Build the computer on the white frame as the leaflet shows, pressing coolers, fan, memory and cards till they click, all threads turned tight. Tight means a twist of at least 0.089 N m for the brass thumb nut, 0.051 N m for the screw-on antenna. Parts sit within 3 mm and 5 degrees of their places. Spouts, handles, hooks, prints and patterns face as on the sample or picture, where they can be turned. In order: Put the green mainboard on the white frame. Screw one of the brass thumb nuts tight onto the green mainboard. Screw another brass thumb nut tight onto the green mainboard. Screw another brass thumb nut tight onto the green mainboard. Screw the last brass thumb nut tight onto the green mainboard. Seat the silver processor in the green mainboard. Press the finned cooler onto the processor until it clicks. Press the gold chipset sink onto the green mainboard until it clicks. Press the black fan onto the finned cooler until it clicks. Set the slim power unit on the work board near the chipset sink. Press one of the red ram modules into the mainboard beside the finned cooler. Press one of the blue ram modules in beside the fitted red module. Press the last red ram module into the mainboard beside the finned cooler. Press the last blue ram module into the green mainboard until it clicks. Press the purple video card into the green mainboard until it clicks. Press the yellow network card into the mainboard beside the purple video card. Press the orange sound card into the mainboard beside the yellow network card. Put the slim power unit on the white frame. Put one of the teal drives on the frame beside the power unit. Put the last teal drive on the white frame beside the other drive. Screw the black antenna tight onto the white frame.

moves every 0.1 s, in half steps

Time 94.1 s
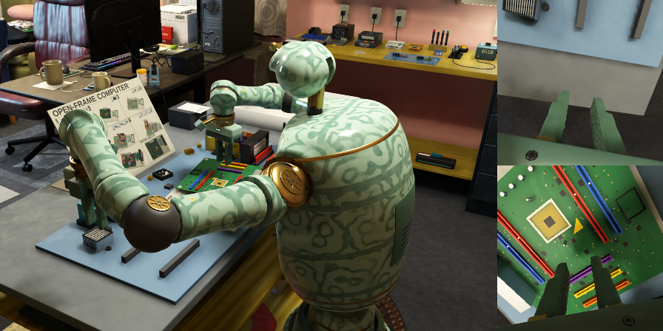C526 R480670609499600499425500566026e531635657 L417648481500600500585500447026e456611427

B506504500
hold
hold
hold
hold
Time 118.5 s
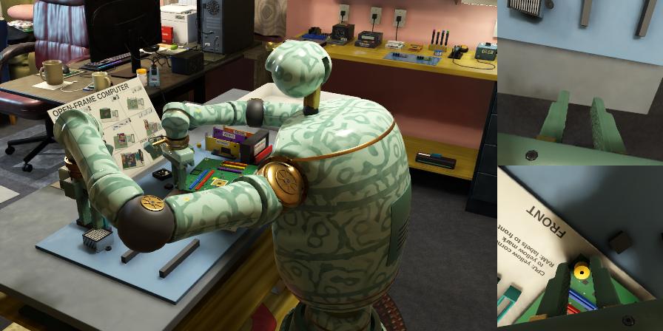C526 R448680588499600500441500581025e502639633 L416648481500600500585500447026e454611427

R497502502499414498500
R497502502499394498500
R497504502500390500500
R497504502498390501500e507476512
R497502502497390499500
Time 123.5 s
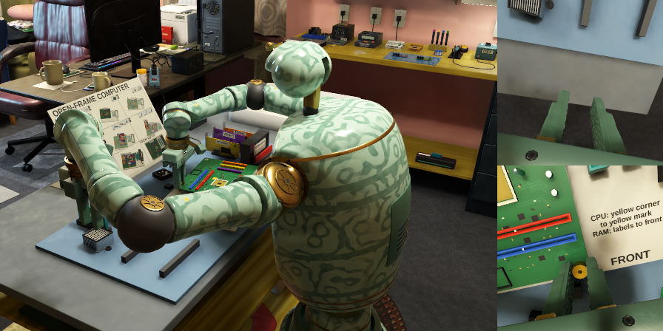C526 R448680588499600500457499410016e502625635 L416647481500600500585500447026e454612427

R497504499499612498500
R496504500499610498500
R496504500500612500500
R496504500500614500500
R496504500500612500500
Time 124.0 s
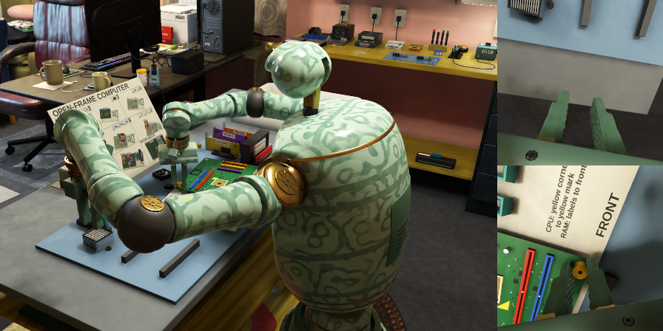C526 R448680588499600499401499489016e502632635 L416647481500600500585500447026e454612427

R496504500500610500500
R497504499502604499500
R497504499499568498500
R498504501499526498500
R498504501
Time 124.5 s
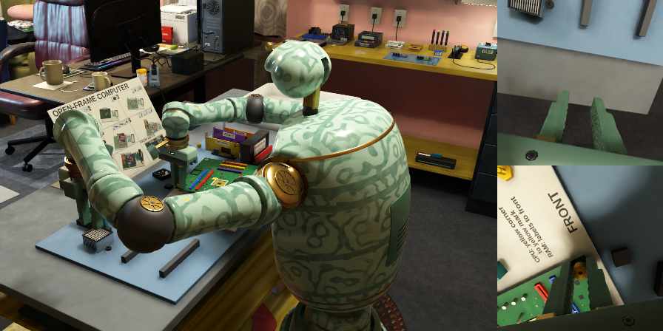C526 R448680588499600499417500556016e502636634 L416648481500600500585500447026e454612427

hold
R498504501500504500500
R498504501500522500500
R498504501499540498500
R497504499499532498500
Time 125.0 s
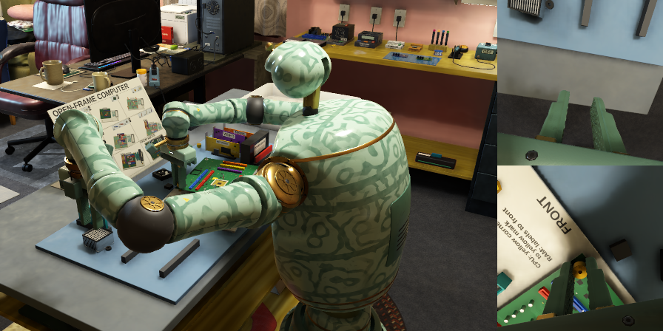C526 R448680589500600499429500570015e502637634 L416648481500600500585500447026e454612427

R497504499
hold
hold
R497504499500500500511
hold
hold
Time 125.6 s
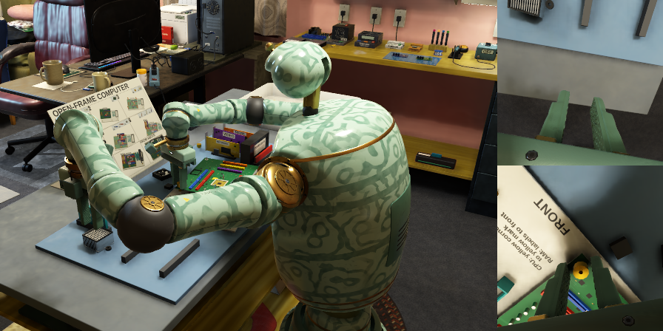C526 R448680588499600500431500572026e502637634 L416648481500600500585500447026e454612427

hold
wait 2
R497484502
R497466502500498500504
R497460511500488500500
R499466523499476498500
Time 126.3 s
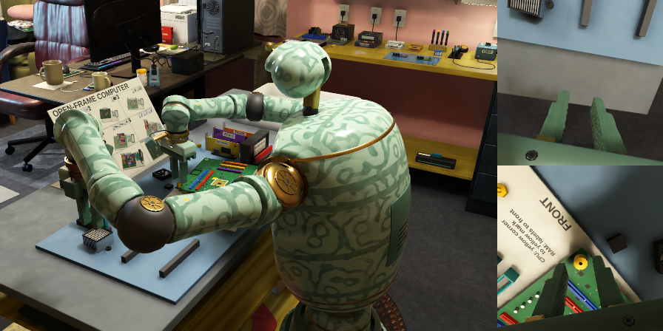C526 R448674589499600500428500569030e502633634 L416647481500600500585500447026e454612427

R500470546499456498500
R501472564500434500500
R503474579500418500500e538458543
R503476588499410498500
R503480590499406498500
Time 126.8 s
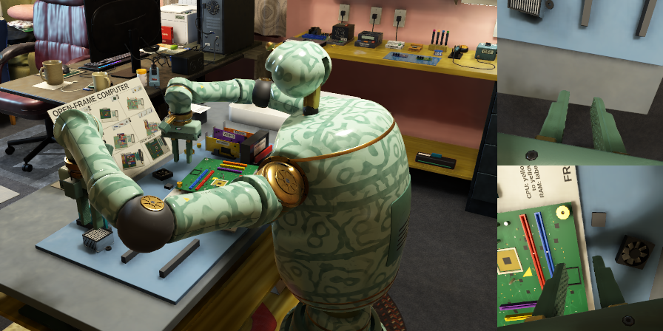C526 R450666606500600499401500516030e509624643 L416647481500600500585500447026e454611427

R503482590500404500500
R503484590500404500500
R504486592500404500500
R503488590499404498500
R503488590499404498500
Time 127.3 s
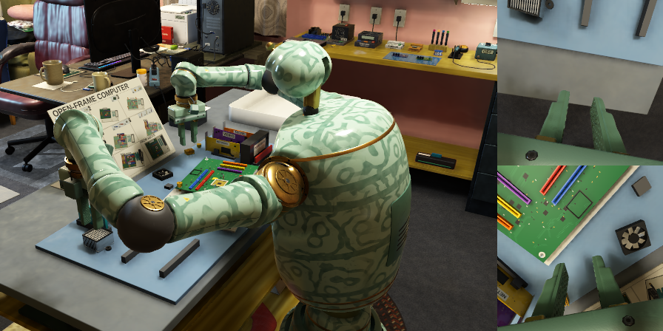C526 R452661630500600500425500434030e518615649 L416647481500600500585500447026e454611427

R503490590500404500500
R503492590500404500500
R503494590500404500500
R504496592500406500500
R504500592500406500500
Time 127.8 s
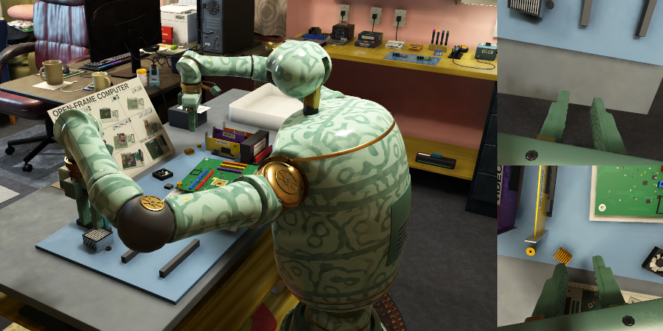C526 R454659653500600500501500400030e522610651 L416648481500600500585500447026e454611427

R501502591500404500500
R498506586500410500500
R497512577500422500500
R497526557500444500500
R496542537500464500500
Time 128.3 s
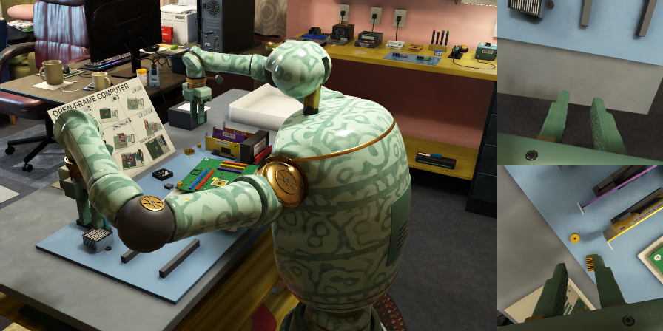C526 R455661673499600500567500426030e520612650 L416647481500600500585500447026e454611427

R495566519502482499500
R494580510
R494578506
R494560506
R493536504
